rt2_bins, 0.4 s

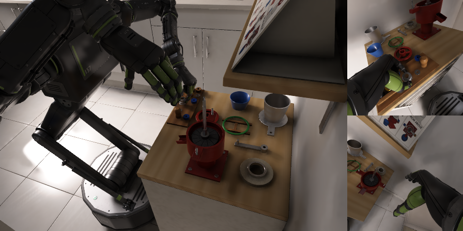R 467 -240 393, 0 0 -100, 100 0 0, 96, tips 15 -12 123, 21 106 124, 4 106 125, -13 107 122, -28 104 102. L 367 147 39, -10 -36 -93, -97 25 0, 14, tips 15 -25 124, 15 -65 125, 7 -43 65, -10 -41 58, -21 -40 53. Base. Camera 687 -588 686, -34 66 -68, 92 37 -10

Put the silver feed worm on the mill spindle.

0 128 128 128 128 128 128 0 128 128 128 128 128 128 128 128 128 128 128 128 128 128 128 135 119 156 128 128 128 255 128 128 128 128 128 128 128 127 127 128 128 128 128 128 128 128 128 128
